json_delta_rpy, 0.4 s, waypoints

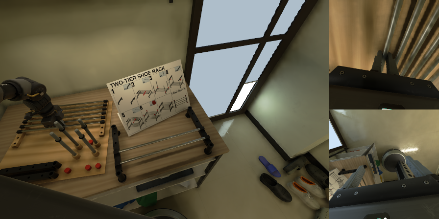R 382 -420 394, 0 0 -100, -84 -54 0, 110. L 444 665 31, 0 -1 -100, 93 36 0, 13. Head 13 49. Camera 126 17 705, 64 14 -76, 22 -98 0

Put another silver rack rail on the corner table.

{"right": {"position": {"x": 0.0, "y": 0.2, "z": 0.1}}, "left": {"position": {"x": 0.2, "y": 0.1, "z": 8.8}, "rotation": {"roll": 0.1, "pitch": 0.0, "yaw": 0.0}, "grip": 0.00}}
